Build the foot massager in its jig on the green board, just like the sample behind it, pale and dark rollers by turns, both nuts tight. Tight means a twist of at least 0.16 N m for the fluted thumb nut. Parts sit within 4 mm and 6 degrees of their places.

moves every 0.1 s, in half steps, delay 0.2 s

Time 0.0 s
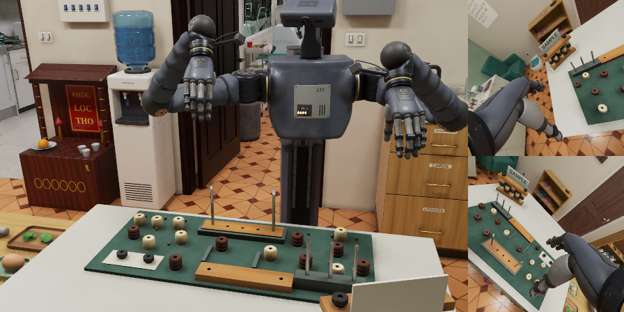C521 R486574531500600500497500400096t515488623i521606624m504606625r487607622l472604602e443582592 L599590500500600500503500600096t515512623i521394624m504394625r487393622l472396602e659588555

hold
B502500495
B505500484
B510500467
R496502499 B516499452
R492502500 L491502498 B520499441
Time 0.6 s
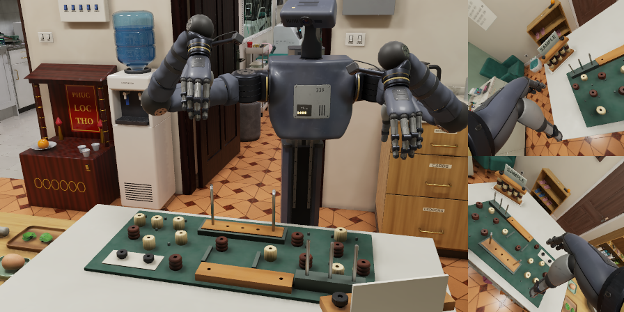C521 R481574533500600500492500400096t515488623i521606624m504606625r487607622l472604602e441582596 L592590497500600500508500600096t515512623i521394624m504394625r487393622l472396602e654588548

B522499435
B522499431
L500498502 B522499431
B521499437
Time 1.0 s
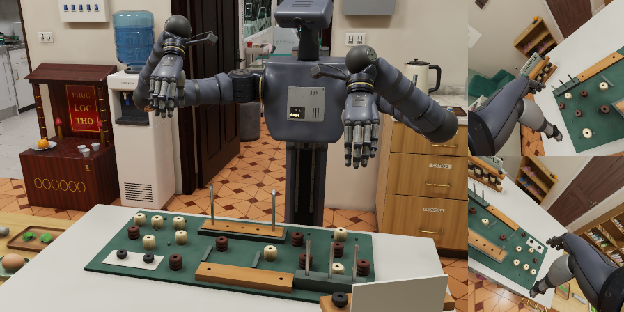C521 R458574543500600500473500404096t515488623i521606624m504606625r487607622l472604602e432582613 L560590487500600500527500596096t515512623i521394624m504394625r487393622l472396602e632588525

B518499446
L502500500 B513499459
B508500475
R506498501 L509496502 B504500491
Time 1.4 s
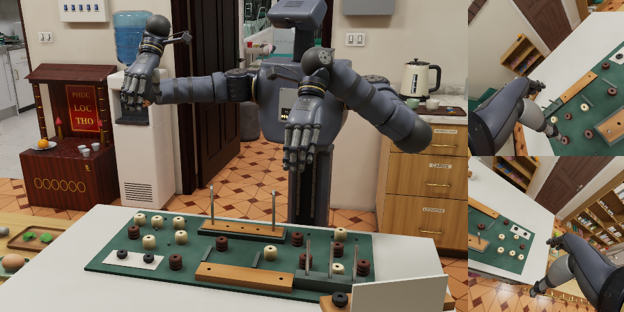C521 R441575556500600500458500409096t515488623i521606624m504606625r487607622l472604602e427582630 L532590483500600500543500590096t515512623i521394624m504394625r487393622l472396602e609588509

R508496499
L506500499
hold
L498500500
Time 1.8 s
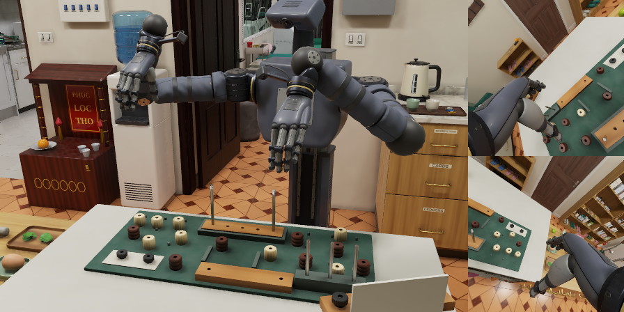C521 R440574557500600500456500410096t515488623i521606624m504606625r487607622l472604602e426582630 L531590483500600500544500590096t515512623i521394624m504394625r487393622l472396602e607588508

hold
hold
hold
hold
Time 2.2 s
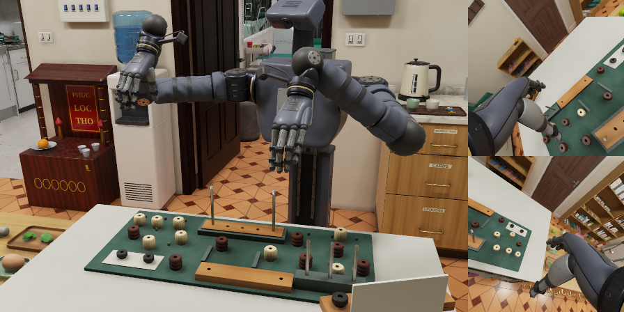C521 R440574557500600500456500410096t515488623i521606624m504606625r487607622l472604602e426582630 L530590483500600500544500590096t515512623i521394624m504394625r487393622l472396602e608588508

R502502500
R504504499499498496500
R510506498501498494500
R516508497500498490500e499500506
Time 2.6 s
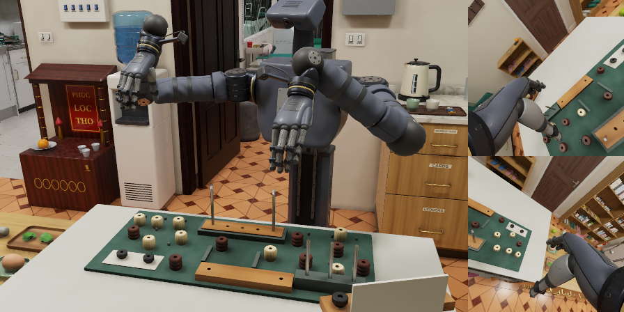C521 R441575557501600500457500410096t515488623i521606624m504606625r487607622l472604602e426583630 L531590483500600500544500590096t515512623i521394624m504394625r487393622l472396602e608588508

R522512496499496486500e500500508
R526514495499494484500e499500515
R530516496500494480500e499500515
R538516495499494474500e499506515
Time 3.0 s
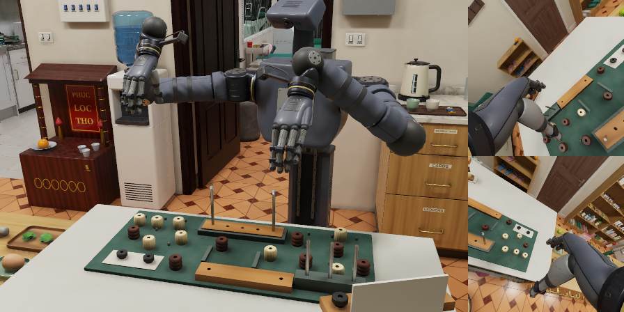C521 R445577556510599500460504409096t515488623i521606624m504606625r487607622l472604602e426583632 L531590483500600500544500590096t515512623i521394624m504394625r487393622l472396602e608588508

R544516496500494469500e499506515
R549514499501494465500e499504516
R551512500503496461500e499508516
R556510504504496456500e499508518
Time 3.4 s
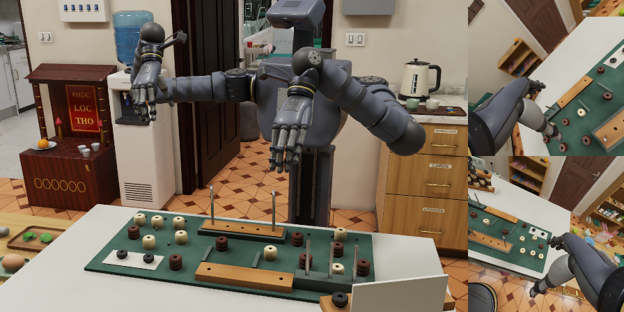C521 R455580555532595502466513407096t515488623i521606624m504606625r487607622l472604602e426583635 L531590483500600500544500590096t515512623i521394624m504394625r487393622l472396602e608588508

R560506505505498452500e499504527
R562500506506500446500e501502524
R563492508509504441500e501502526
R559484509512506437500e501502528
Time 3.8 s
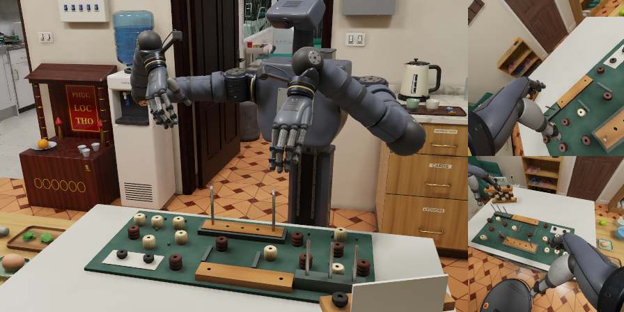C521 R469581556563577506475528407096t515488623i521606624m504606625r487607622l472604602e426584639 L530590483500600500544500590096t515512623i521394624m504394625r487393622l472396602e608588508

R555474510516508432500e501506528
R548466507521510429500e501504528
R537456503524514424500e503500526
R524450497528518421500e504500530
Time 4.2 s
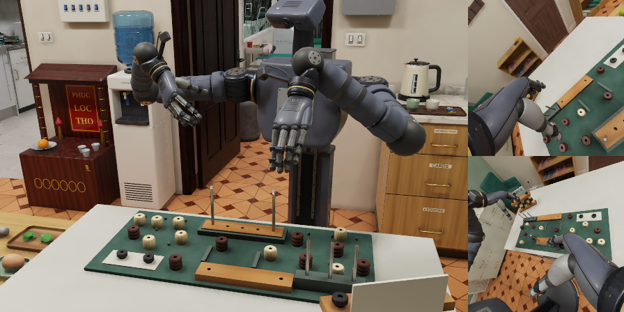C521 R483574558593537508488548413096t515488623i521606624m504606625r487607622l472604602e426585645 L531590483500600500544500590096t515512623i521394624m504394625r487393622l472396602e608588508

R509446492533520418500e504500530
R491440483535522414500e504498532
R475432474534524412500e504502524
R457432465536524412500e503500518
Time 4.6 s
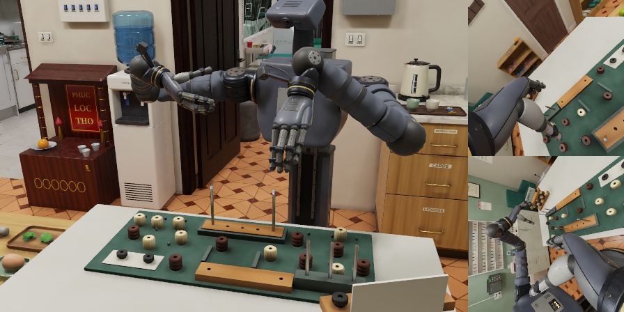C521 R485560556597476495513568427096t515488623i521606624m504606625r487607622l472604602e427585652 L531590483500600500544500590096t515512623i521394624m504394625r487393622l472396602e608588508

R439442459538522409500e503502516
R420456454541524407500e503502518
R406478453545524406500e504500522
R393500453547524406500e504498522
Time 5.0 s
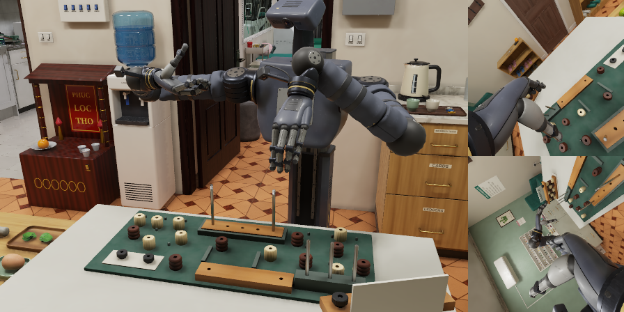C521 R471545546559427465548566443096t515488623i521606624m504606625r487607622l472604602e428585655 L531590483500600500544500590096t515512623i521394624m504394625r487393622l472396602e608588508

R387524454549524405500e504496520
R388548458551522405500
R391572464553522404500
R399594474553522404500
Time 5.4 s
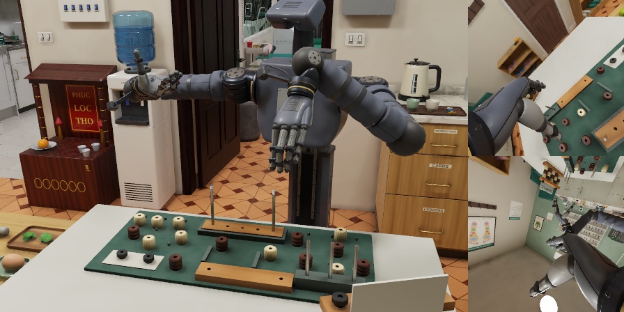C521 R445550535494427431578540452096t515488623i521606624m504606625r487607622l472604602e428585659 L531590483500600500544500590096t515512623i521394624m504394625r487393622l472396602e608588508

R412612486553522404500
R426624498553520406500
R444626507551518407500
R464618513550518409500
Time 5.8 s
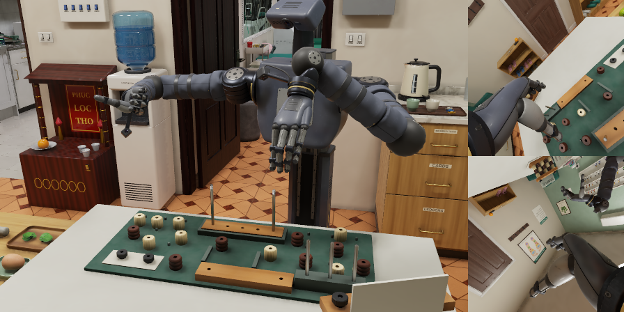C521 R423576530448482417585500447096t515488623i521606624m504606625r487607622l472604602e429585663 L530590483500600500544500590096t515512623i521394624m504394625r487393622l472396602e608588508

R484598513546516410500
R505564505540514411500
R518536497536512414500
R517516495532514423500
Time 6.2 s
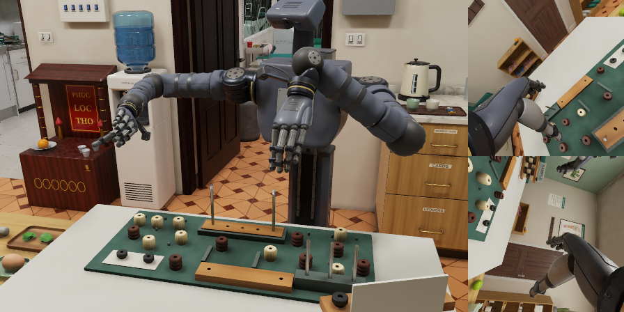C521 R419599533449548429566468431096t515488623i521606624m504606625r487607622l472604602e429584662 L530590483500600500544500590096t515512623i521394624m504394625r487393622l472396602e607588508

R513504495528518432500
R511496496527520438500
R514492499526520442500
R516488501526520446500
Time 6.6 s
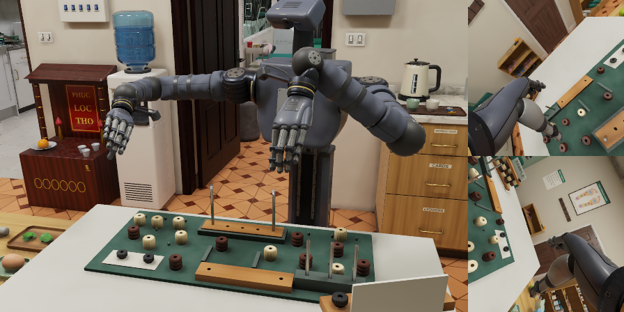C521 R423603533477583449535458416096t515488623i521606624m504606625r487607622l472604602e427586655 L530590483500600500544500590096t515512623i521394624m504394625r487393622l472396602e607588508

R517486503525520450500
R519484503524520455500
R517482505523520461500
R517480505524520465500
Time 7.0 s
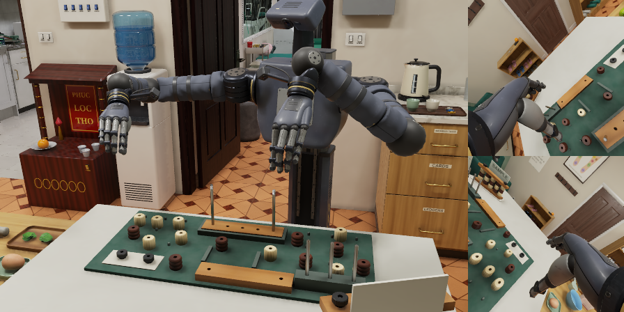C521 R428601534505594467507467406096t515488623i521606624m504606625r487607622l472604602e426585648 L531590483500600500544500590096t515512623i521394624m504394625r487393622l472396602e607588508

R515480505520518468500
R515482505519516472500e498488480
R513484506518514476500e499486482
R511484506514512479500e499490484
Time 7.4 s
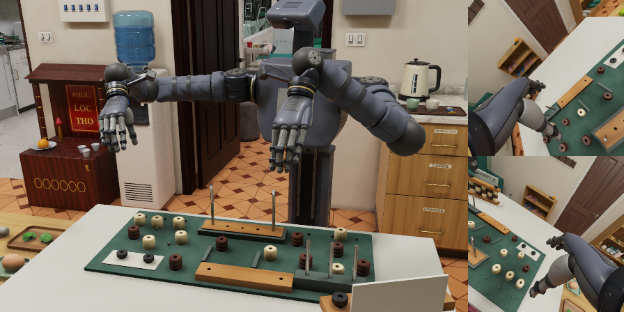C521 R432597536525595481487483402096t515488623i521606624m504606625r487607622l472604602e426583643 L531590483500600500544500590096t515512623i521394624m504394625r487393622l472396602e608588508

R509486506513512483500e498490490
R509488504512510488500
R507490505508506490500
R505492503507504493500
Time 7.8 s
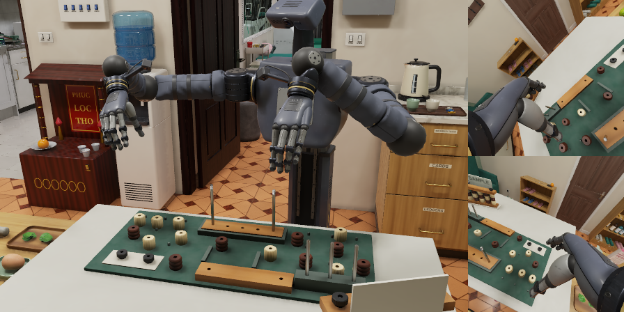C521 R435594537536593488477496403096t515488623i521606624m504606625r487607622l472604602e426581641 L531590483500600500544500590096t515512623i521394624m504394625r487393622l472396602e608588508

R502494502503504495500
R502498500502502498500
hold
hold
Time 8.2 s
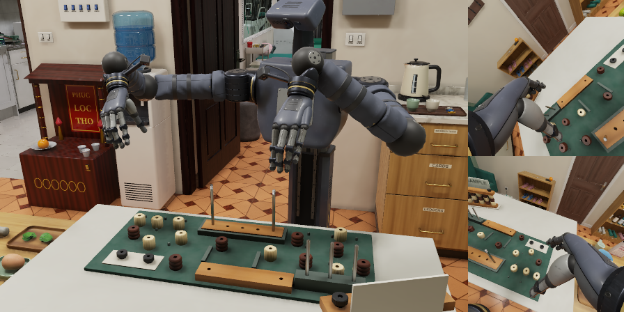C521 R436592538539591490474500403096t515488623i521606624m504606625r487607622l472604602e426581640 L531590483500600500544500590096t515512623i521394624m504394625r487393622l472396602e608588508

hold
Lm500503500
Li498500500m500520498r500513502l500503502
Li496500500m500547483r501546492l502524507
Li495500500m502556459r502561468l506556494
Lm503539454r502550450l507561465
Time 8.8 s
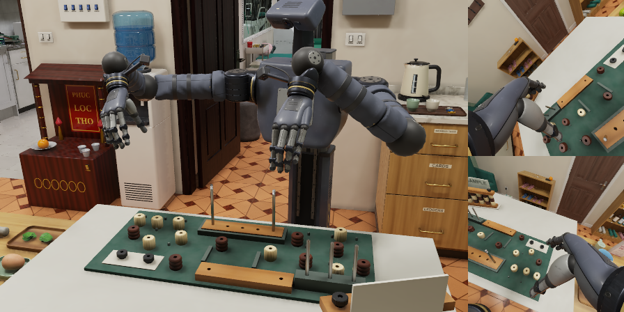C521 R436592537539591490474500403096t515488623i521606624m504606625r487607622l472604602e426581640 L531590483500600500544500590096t515512623i520394624m504407624r488401623l472398603e608588508

Li498500500m502515467r501520456l504538454
Lr501504475l501510464
Ll500500488
Ll501500498
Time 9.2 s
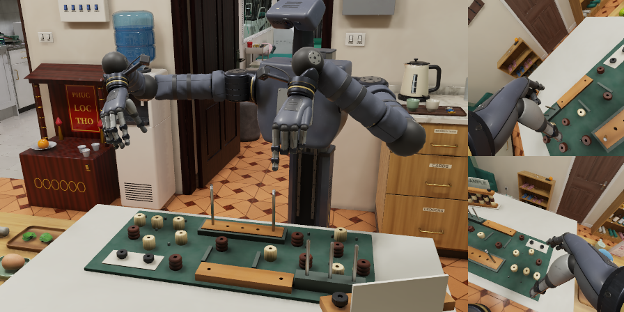C521 R436592537539591490474500403096t515488623i521606624m504606625r487607622l472604602e426581640 L531590483500600500544500590072t515512623i516396624m506456576r489460572l478463569e608588508

Lr500500498l501500498
Ri501500500r500487501l500497502 Lr500500499l500499497
Ri502500500m501500500r500460494l502476507
Ri502500500m502500500r502439468l506444494 Ll500499499
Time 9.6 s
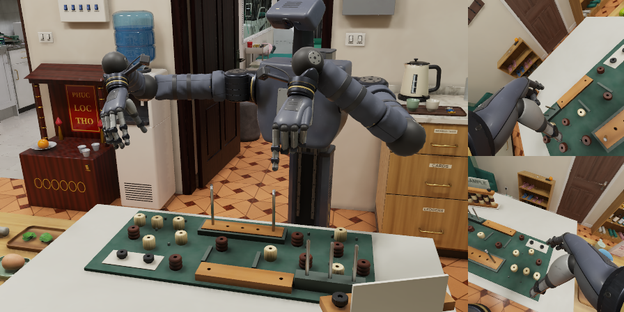C521 R436592537539591490474500403096t515488623i521606624m504606625r488604622l472604603e426581640 L531590483500600500544500590072t515512623i516395624m506456575r490460566l479462561e608588508

Rm502500500r503449451l507439465
Rr502476453l504462454
Rr501495474l501490464
Rl500501488
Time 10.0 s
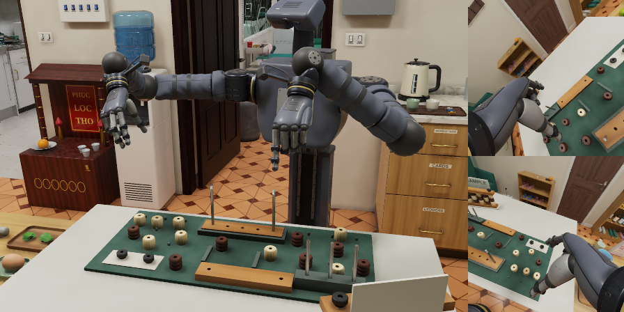C521 R436592537539591490474500403096t515488623i523606624m506606625r490540576l479538575e426581640 L531590483500600500544500590072t515512623i516395624m506456575r490460566l478461560e608588508

Rt500501501i501497501m500498500l501501495 Lt500498500i500501500
R500516498t500510501i501487501m500490500r500500499 L504508489500504500500t500490501i500509501
R499538494t500512501i500485501m500488500 L511518473498512500500t500487501i500512501
R498566488t500515501i500488500m500488500 L516536458496518503500t500485501i500516501
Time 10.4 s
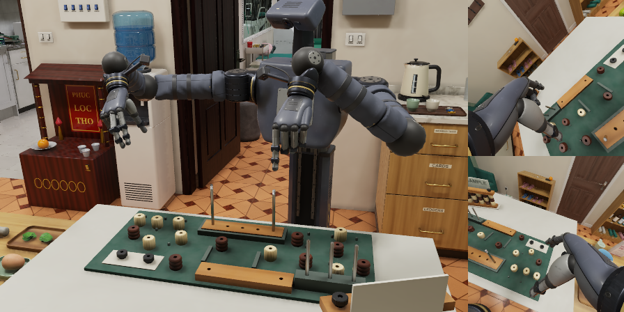C521 R436594537539591490474500403096t515491624i524601626m506603625r490540566l479539560e426581640 L531591482500600500545500589067t515509624i516398624m506456575r490460566l478461560e608588508

R499586486t500513500i500490500m500488500 L521552449496524503500t500487500i500514500
R500600488t500513500i500489500m500488500 L522566445496528503500t500487500i500513500
R498608488t500506500i500490500m500488500 L522572445497532505500t500486500i500513500
R498610488t500505500i500496500m500495500 L522574445497532505500t500487500i500513500
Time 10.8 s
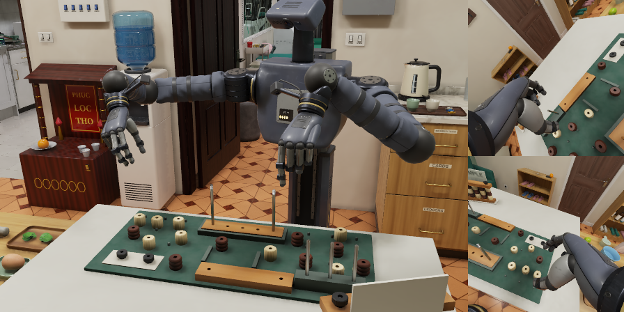C521 R435611535539591490475500403062t515508624i524584626m506587625r490540566l479539560e426586641 L535601472499600498560503580040t515491624i516417625m506456575r490460566l478461560e617595509

R498608488t500504500i500498500m500495500e503528495 L522572445495530505500t500490500i500512500
R498596488i500499500e503522493 L521564449495526505500t500491500i500504500
R498578490t500501500i500498500m500498500 L518552458497522505500t500499500i500504500
R499554494i500499500 L513536473498516502500t500497500i499502500
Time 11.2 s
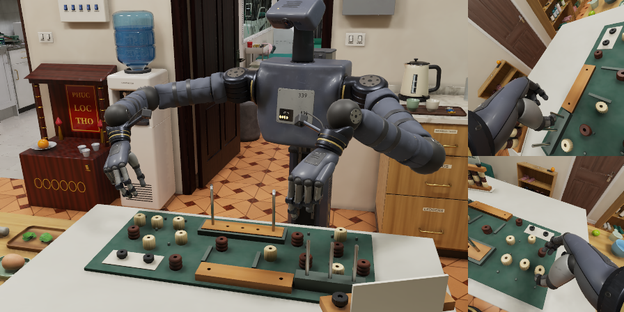C521 R435634532539591490475500403050t515514624i524579626m506579625r490540566l479539560e427592640 L539616460495600496576507565020t515478624i516430625m506456575r490460566l478461560e624603512

R500534498t500501500 L506522487498510502500t500499500i500502500
R498516500 L501512496t500499500
Lt500498500i500502500
Lt500494499i500506499m500500498r500500499l501500499
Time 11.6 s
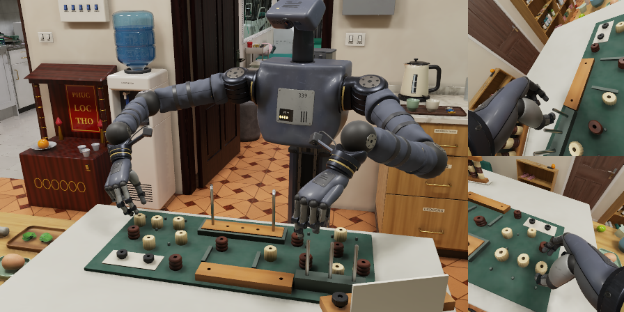C521 R434643531539591490475500403049t515515624i524578626m506579625r490540566l479539560e427595639 L541622456493600495581509558017t515476624i516432625m506456575r490460566l478461560e626606513

Lt500499500i500501500m500500499r500500499l501500500
Lm500501500r500500501
Lt500502500m500500501r500500501
Li499499500
hold
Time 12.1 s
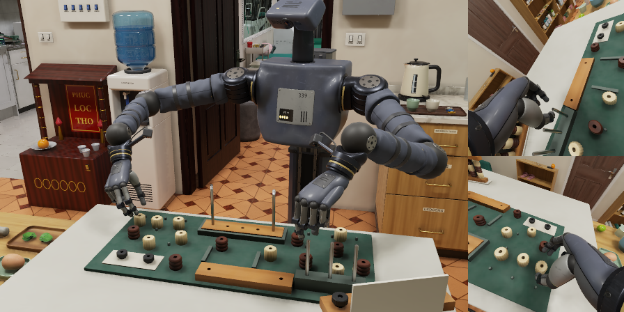C521 R434643531539591490474500403048t515515624i524578626m506579625r490540566l479539560e427595639 L541622456493600495581509558015t515474624i515433625m506456574r490460566l479461560e626606513

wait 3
R500514500 L500510500
R500528500 L500522500500502500500
R502534500 L500532500
R502530498t500504500i500495500m500496500 L502534500
R500522500t500505500m500495500 L502532500
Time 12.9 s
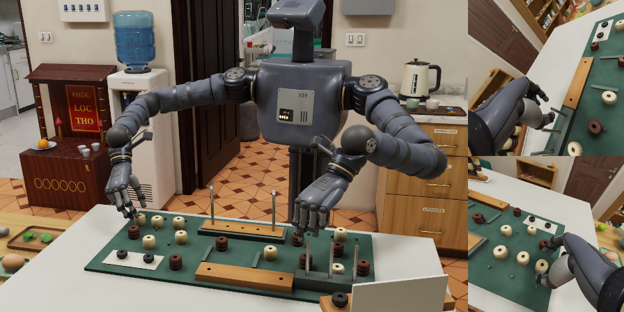C521 R434646531539591490474500403048t515515624i524578626m506579625r490540566l479539560e427597639 L541625456493600495581509557015t515474624i515433625m506456574r490460566l479461560e626607514

R500514500i500494500m500495500 L502526500t500496500i500504500
Rt500504500i500494500m500495500 L500520502
Rt499504500i500494500m500495500 L500512500t500496500i500505500
R500500500t499504500i500494500m500495500 Lt500496500i501505500
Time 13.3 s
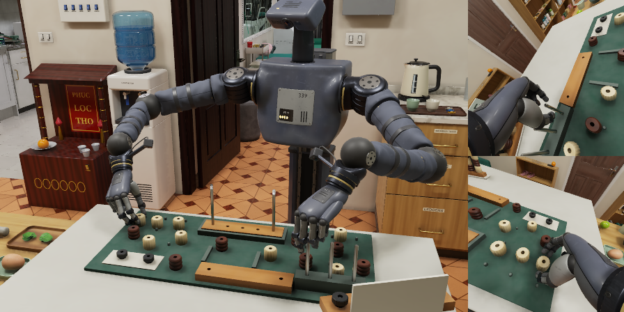C521 R434651531539591490474500403038t516519624i524572626m506573625r490540566l479539560e428598639 L541632456493600495582509557012t515472624i515435625m506456574r490460566l479461560e627610515

Rt500504500i500494500m500495500 Li501505500
Rt500504500i500494500m500495500 L500500502t500497500i501505500
Rt500499500i500499500m500495500 Lt499497500i500505500
Rm500495500 Lt499497500i500505500
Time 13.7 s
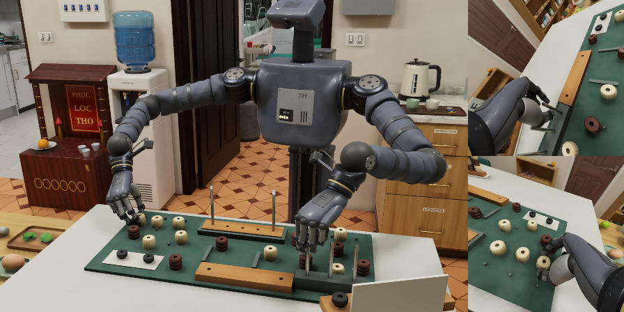C521 R434651531539591490474500403029t515523625i524566626m506567625r490540566l479539560e428598639 L541633456493600495582509557005t515468624i516441625m506456574r490460566l479461560e627610515

Rt501506499i499495499m500499499l500500499 Lt500496500i500505500
Rt501512498i499493498m500498498r500501498l500500498 Lt500496500i501505500
Rt501510499i499495499m500500499r500500497l501500497 L500498500t501498500i501503499r500500499
Rt501510498i499495498m500498499r500500497 L500484500t501494498i501508497m500500498r500500498l500500499
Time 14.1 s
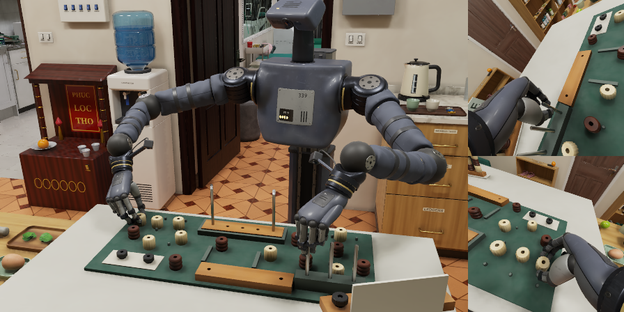C521 R434651531539591490474500403027t515522625i524564626m506565625r490540566l479539559e428598639 L541633456493600495582509557000t515465624i516445626m506456574r490460566l479461560e627610515

Ri499494498m500497499r500500497l501501497 L500466500t501490496i502511495m500500497r500500497l500500497
Rr500500497 L496440503t501487495i501508496m500500497r500500497
Rr500500497l500500498 L492422512500498498500t502486495i501506497m500500497r500500497l501500497e491462485
Rt501510498r500500497l500500498 L480418536500494498500t502487496i501505497m500500497r500500497e489462486
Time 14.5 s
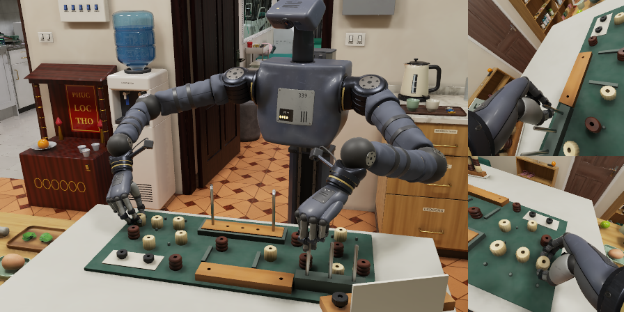C521 R434651531539591490474500403026t515524624i524564626m506565625r490540562l479539556e428598639 L541628456493600495581509557000t515467625i517450625m506456572r490460564l479461558e626608514

Ri499493498l500500498 L467428561500492500500i501505497m500500497r500500497l501499498
Rr500501497l500501498 L456450580500494500500i501505497m500500497r500500497l500500498
Rl500501498 L450472589500494500500
Rt501511498 L449490593500494500500i501505497m500500497r500499497l500500498
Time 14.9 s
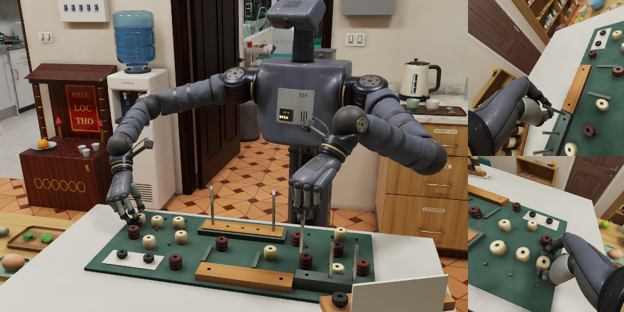C521 R434651531539591490474500403026t515524624i524564626m506565625r490540559l479540553e428598639 L536612466493600495579509561000t515467624i517450625m506456568r490460561l479460555e623602511

Rm500496499r500501499l500501499 L447500596502494500500
Rl500501499 L447508596502492500500i501505497m500500497l500499498
Ri499492498r499501499 L447512596500492500500
Rr499501499 L447516596500494500500i501505497m500499498r499499499l500499499
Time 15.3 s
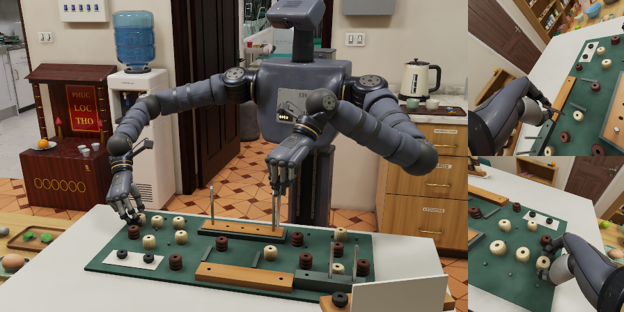C521 R434651531539591490474500403026t515524624i524564626m506565625r490541557l478541552e428598639 L524610486493600494576509565000t515467624i517450625m506456565r490459558l479460553e615603511

Rt502512497 L449518593502494500500
Rr500501499 L453522584502494500500
L461526573500494498500t503487496i501504497r500499499l500499499e451510507
L475530550e469510508
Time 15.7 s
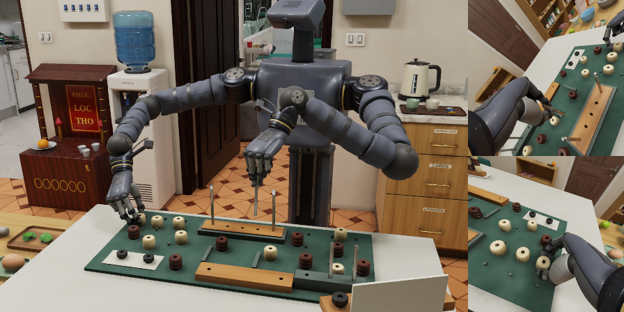C521 R434651531539591490474500403025t515524624i524564626m506565625r490542556l478542551e428598639 L513614506494600494572508569000t515467624i517450625m506455563r490459557l478459551e602607512

Rr500501500 L486528525500498500500t502486496i501506497r500498499e487514507
L494522509t501489497i501509496
L498516502
hold
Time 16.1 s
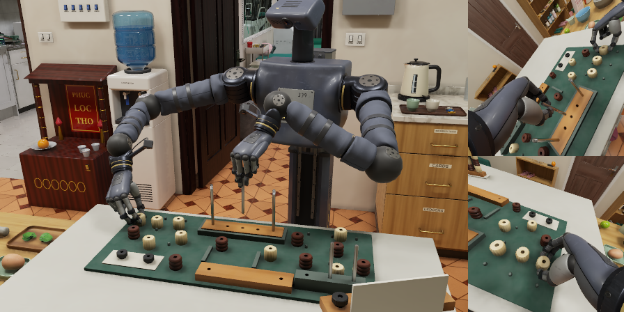C521 R434651531539591490474500403025t515524624i524564626m506565625r490543556l478542551e428598639 L508620515494600494570508571000t516463623i516445626m506455563r490457556l478458551e598609513

L502502500
hold
hold
L502510500
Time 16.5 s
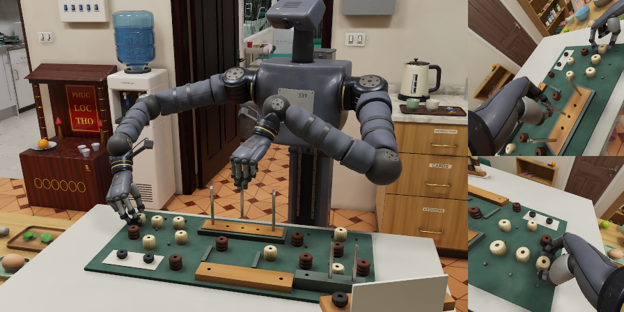C521 R434651531539591490474500403025t515524624i524564626m506565625r490543556l478542551e428598639 L508622515494600494570508570000t515464624i516446625m506455563r490457556l478458551e598610514

L502520500
L502528500
L500528500
L500522500
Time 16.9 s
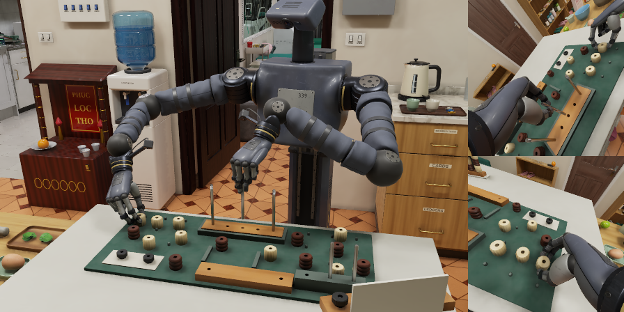C521 R434651531539591490474500403025t515524624i524564626m506565625r490543556l478542551e428598639 L508624515494600494570508570000t515464624i516446625m506455563r490457556l478458551e599612514

L500514500
L500512500
L502512500
L502508500
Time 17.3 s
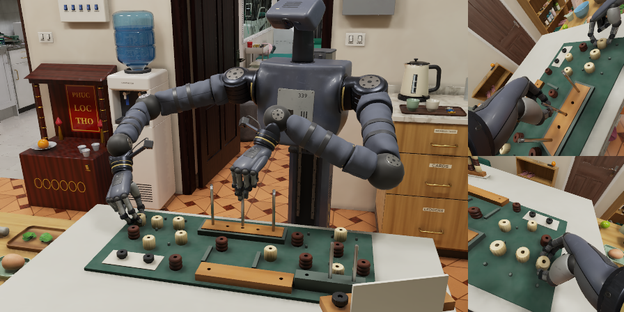C521 R434651531539591490474500403025t515524624i524564626m506565625r490543556l478542551e428598639 L508629515494600494571508570000t515464624i516446625m506455563r490457556l478458551e600614515

hold
hold
R502484500 L500504502
R506468499500498500500 L498510502
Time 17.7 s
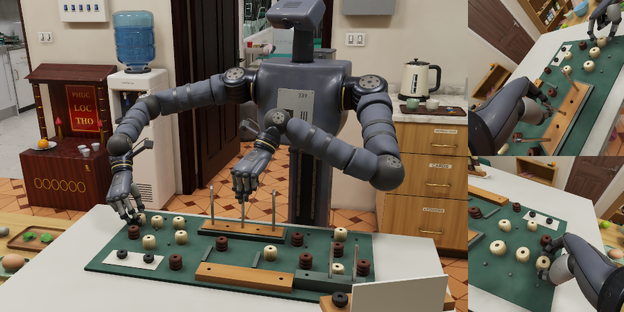C521 R434651531539591490474500403025t515524624i524564626m506565625r490543556l478542551e428598639 L508630515494600494571508570000t515464624i516446625m506455563r490457556l478458551e601615515

R524452496500496500500 L500510502
R545442489500494500500 L500508502t500493498i501508497
R562432484500494500500e497478482 Lt500498499i500503499
R572428480500492500500e496476480 L500502500t500501500i500499500
